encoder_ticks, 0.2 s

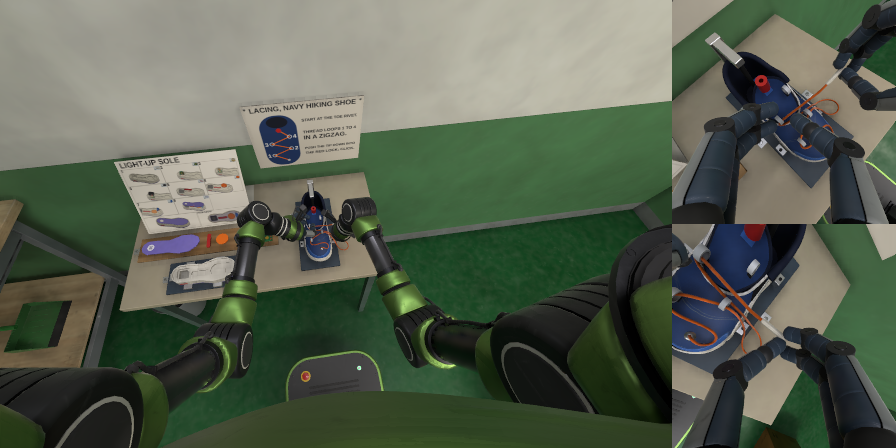R joints -13 7 86 20 -84 47, 583 -98 147, 58 -7 -81, 60 -64 48, 0, tips 0 -7 145, 12 8 146, -12 2 145. L joints -8 11 77 48 -87 27, 591 19 170, 53 -43 -73, -75 -64 -16, 13, tips 0 16 145, 12 -15 147, -12 -15 147. Torso joints 834. Base. Head -8 60. Camera 100 -9 1003, 49 -7 -87, -14 -99 0
1903,2124,3021,2271,1089,2578,0,0,-7,145,12,8,146,-12,2,145,1959,2170,2928,2597,1055,2359,13,0,16,145,12,-15,147,-12,-15,147,834,0,0,2048,1958,2731

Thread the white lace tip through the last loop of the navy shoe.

1915,2117,3032,2271,1080,2569,0,0,-1,142,12,-1,142,-12,0,144,1936,2185,2937,2565,1037,2419,13,0,15,145,12,-14,147,-12,-15,146,834,0,0,2048,1959,2731
